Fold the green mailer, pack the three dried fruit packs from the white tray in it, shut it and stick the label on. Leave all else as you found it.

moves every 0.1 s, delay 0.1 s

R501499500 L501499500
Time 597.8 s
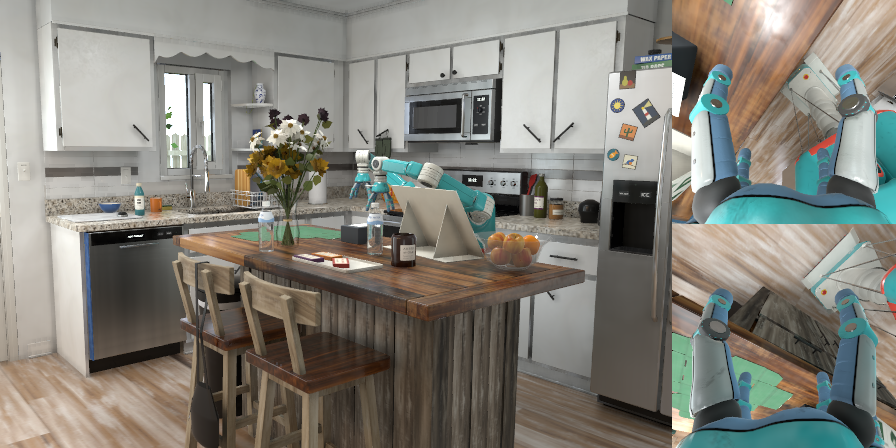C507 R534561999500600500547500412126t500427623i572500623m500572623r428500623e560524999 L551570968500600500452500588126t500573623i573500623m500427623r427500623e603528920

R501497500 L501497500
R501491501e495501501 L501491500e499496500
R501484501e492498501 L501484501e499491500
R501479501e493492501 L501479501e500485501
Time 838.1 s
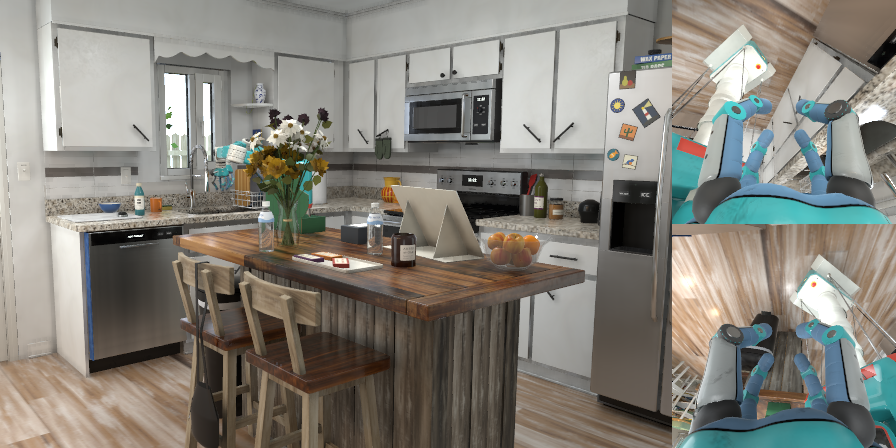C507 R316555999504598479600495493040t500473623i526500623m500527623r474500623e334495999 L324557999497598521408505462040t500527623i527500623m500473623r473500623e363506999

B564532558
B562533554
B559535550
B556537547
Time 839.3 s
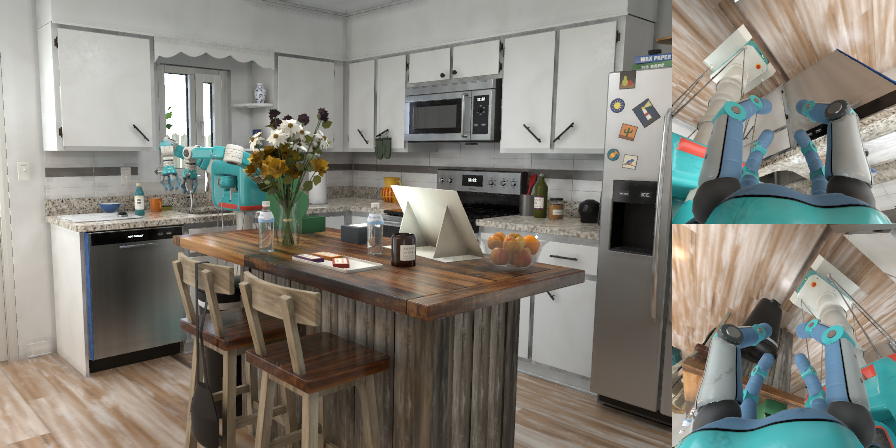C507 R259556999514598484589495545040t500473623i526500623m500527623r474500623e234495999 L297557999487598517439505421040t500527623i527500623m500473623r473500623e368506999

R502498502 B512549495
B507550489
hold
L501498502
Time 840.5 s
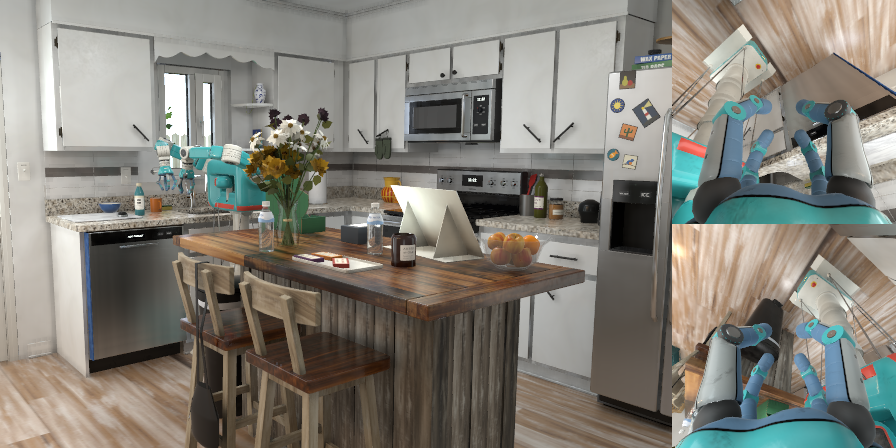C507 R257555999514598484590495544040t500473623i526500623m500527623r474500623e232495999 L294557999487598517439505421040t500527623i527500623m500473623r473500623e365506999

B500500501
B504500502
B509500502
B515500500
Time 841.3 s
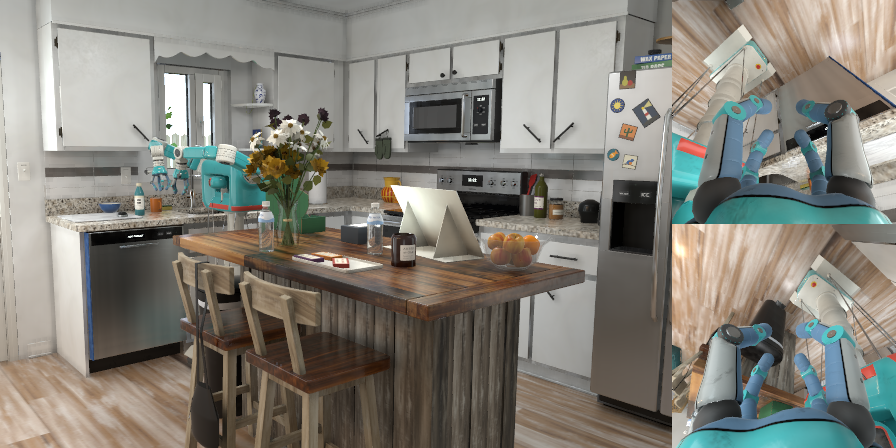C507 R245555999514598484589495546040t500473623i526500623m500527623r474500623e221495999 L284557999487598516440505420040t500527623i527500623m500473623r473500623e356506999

B546499493
B551499493
B555499493
B559498493
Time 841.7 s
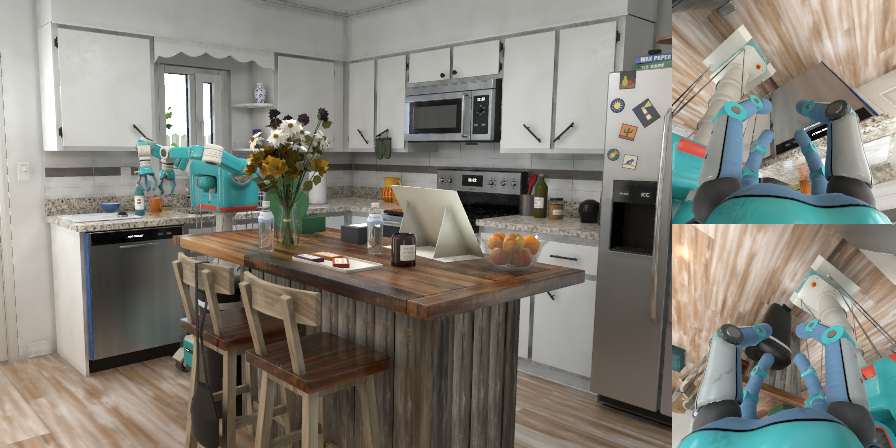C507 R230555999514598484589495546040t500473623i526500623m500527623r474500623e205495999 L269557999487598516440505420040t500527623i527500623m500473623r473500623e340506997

B563498493
B566498494
B569497496
B571497497
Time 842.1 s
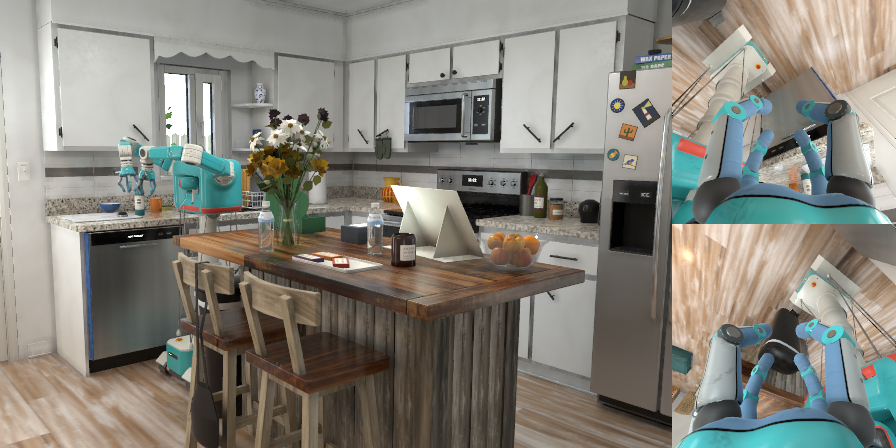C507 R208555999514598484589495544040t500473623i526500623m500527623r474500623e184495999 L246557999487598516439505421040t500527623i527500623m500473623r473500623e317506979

B573497500
B573497503
B573497504
B573498505
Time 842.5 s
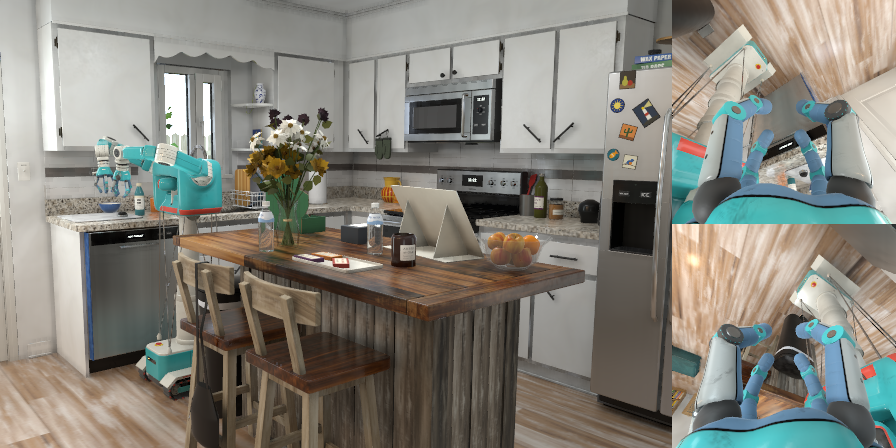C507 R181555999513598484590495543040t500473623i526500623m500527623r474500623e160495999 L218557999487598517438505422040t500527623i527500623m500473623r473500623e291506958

B572498506
B570498506
B568499506
B565499507
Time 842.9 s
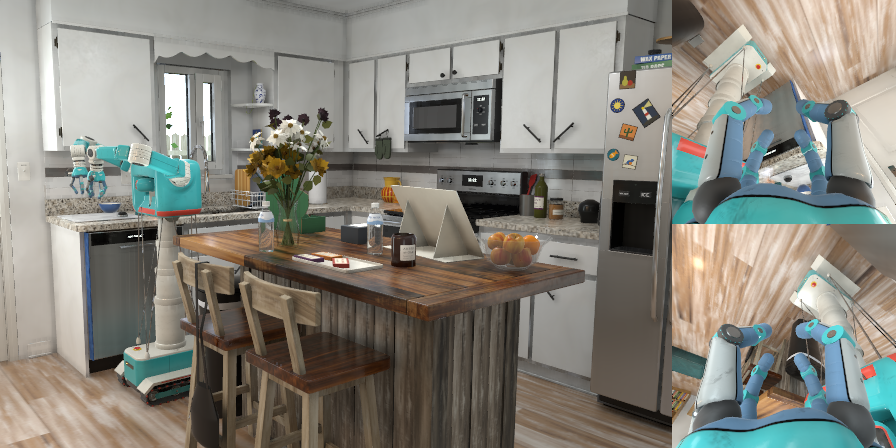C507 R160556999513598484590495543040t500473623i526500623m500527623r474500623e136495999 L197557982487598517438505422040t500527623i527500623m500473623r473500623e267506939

B562499507
B559500507
B554500507
B549500507
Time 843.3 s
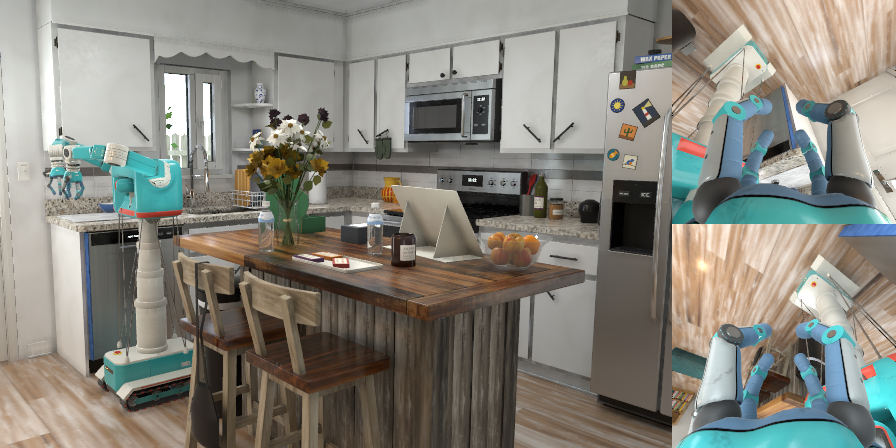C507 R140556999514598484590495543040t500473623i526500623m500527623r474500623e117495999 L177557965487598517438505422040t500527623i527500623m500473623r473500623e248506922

B544500507
B538501507
B532501507
B527501506
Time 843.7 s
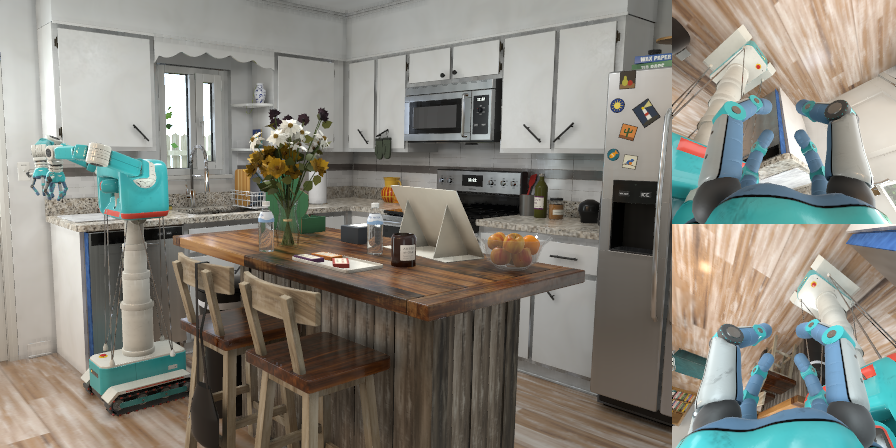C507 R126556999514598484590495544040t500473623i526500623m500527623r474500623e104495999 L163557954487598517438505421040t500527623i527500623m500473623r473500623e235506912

B520501505
B513501505
B507501503
B504501503
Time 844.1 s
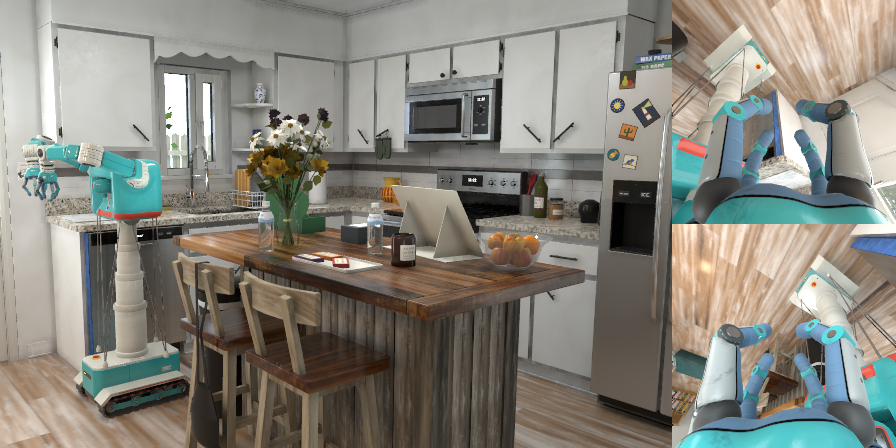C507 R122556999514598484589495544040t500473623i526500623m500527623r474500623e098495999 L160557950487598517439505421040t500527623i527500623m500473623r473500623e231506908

B505502505
B510502511
B516502517
B521503522
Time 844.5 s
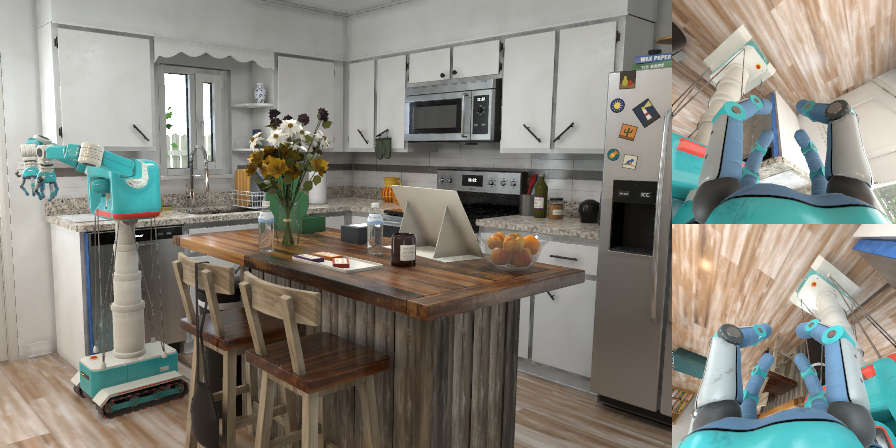C507 R120555992514598485587495548040t500473623i526500623m500527623r474500623e093495999 L160557944486598516443505418040t500527623i527500623m500473623r473500623e232506905

B527504526
B533505528
L500499499 B537506529
R500499499 B542507532
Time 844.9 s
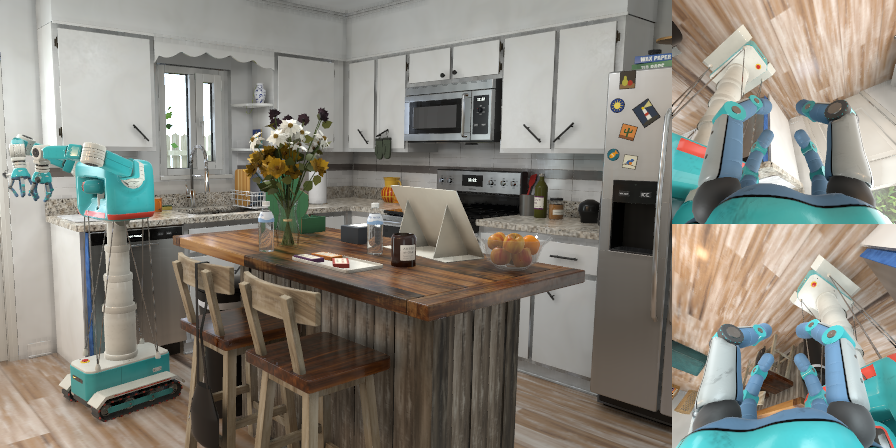C507 R116555972516598486581495558040t500473623i526500623m500527623r474500623e079495999 L161557930485598514452505412040t500527623i527500623m500473623r473500623e237506899

B547508533
B551509534
B555510537
B560511541
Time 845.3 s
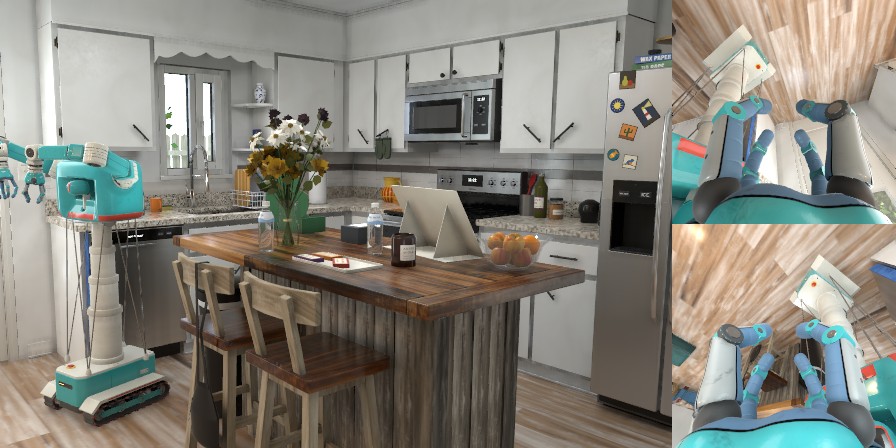C507 R112555941518598489571495571040t500473623i526500623m500527623r474500623e063495999 L163557907482598511468505406040t500527623i527500623m500473623r473500623e244506889

B563512544
L501500499 B566513548
R501499500 B570515551
B573517552
